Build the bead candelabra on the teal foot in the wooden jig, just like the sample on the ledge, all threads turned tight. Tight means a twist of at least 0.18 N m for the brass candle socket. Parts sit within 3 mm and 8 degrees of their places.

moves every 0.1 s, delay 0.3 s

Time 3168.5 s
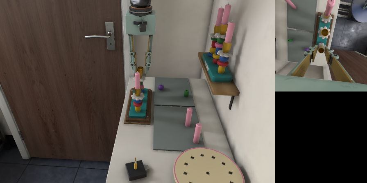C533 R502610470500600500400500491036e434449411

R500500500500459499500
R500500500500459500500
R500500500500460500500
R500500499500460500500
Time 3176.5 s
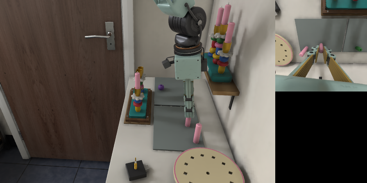C533 R548628415514599497521500598018e461461383

R500500500500500500504
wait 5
R495488503
R488475507
R480467513
R476470518
R471470522
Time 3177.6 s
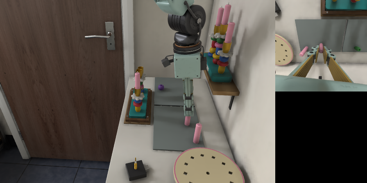C533 R546623417514599497521500598018e457456383

R468467525
R467467526
R467467526
R467467525
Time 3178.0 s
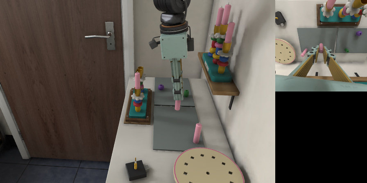C533 R534609425515599497521500598018e446444386

R468467525
R468467525
R467467526
R468468525
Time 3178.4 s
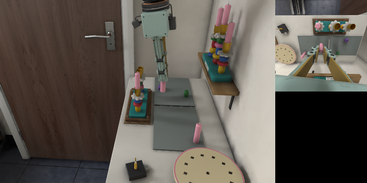C533 R520595436515599497521500598018e433434390

R469471524
R474479520
R480488516
R489501510
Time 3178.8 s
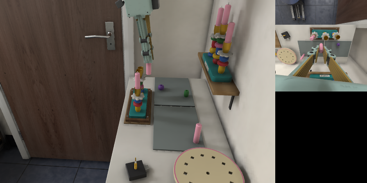C533 R506581446515599497521500598018e420425392

R496508504
R500508501
hold
hold
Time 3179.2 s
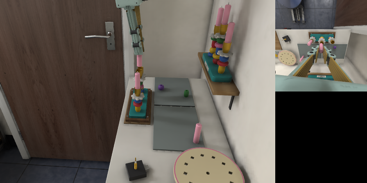C533 R500580451514599496521501598018e417424394

hold
R500505500
R500511500
R500514500
R500513500
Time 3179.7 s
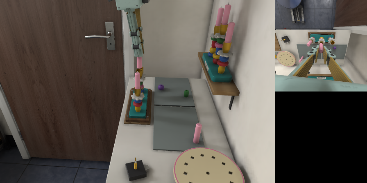C533 R500581451514599497521500598018e417425394

R500512500
R500511500
R500506500
R500502500
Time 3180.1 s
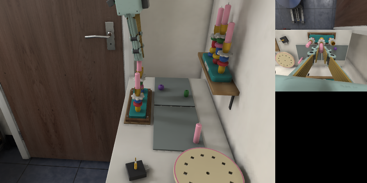C533 R500586451513599497521500598018e419427396

hold
hold
R500500500500499500510
hold
hold
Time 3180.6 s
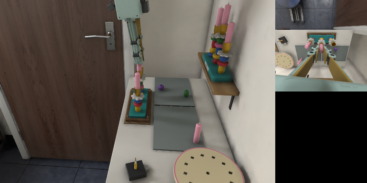C533 R500589451513599497521500598018e420428397

hold
hold
hold
hold
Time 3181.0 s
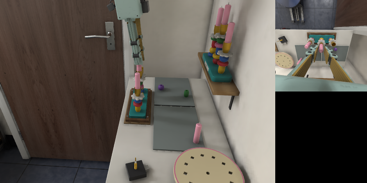C533 R500589451513599497520500598029e420428396

hold
hold
hold
hold
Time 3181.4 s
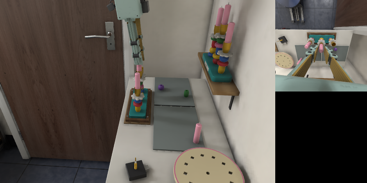C533 R500589451514599497520500598029e420428396

hold
hold
hold
hold
R511493495
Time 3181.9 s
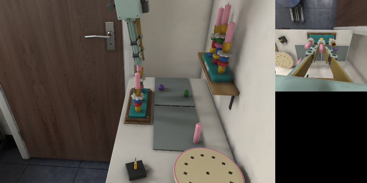C533 R500589451514599497520500598029e420428396

R523487488500500500507
R530493479501500501500
R530505472501498502500
R531516465501497502500
R532520461500498502500
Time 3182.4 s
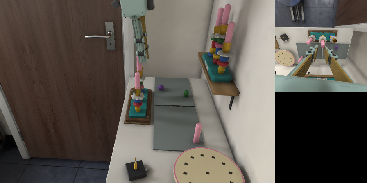C533 R508585446513599497520500598033e423428393

R532522459500498502500
R532523460500497502500
R532521459501497502500
R531522460500498502500
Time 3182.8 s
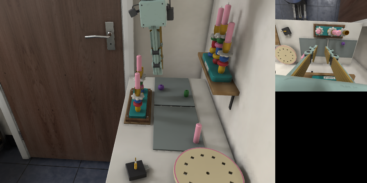C533 R523595428508600499516500599036e436434385

R531522460500498501500
R531522460500498501500
R531521460500497502500
R531522461500497502500
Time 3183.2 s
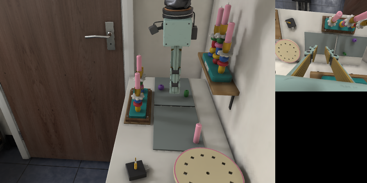C533 R537604411504600500512500599036e449443377

R527522466500498501500
R522520472500499500500
R513515484
R505511493
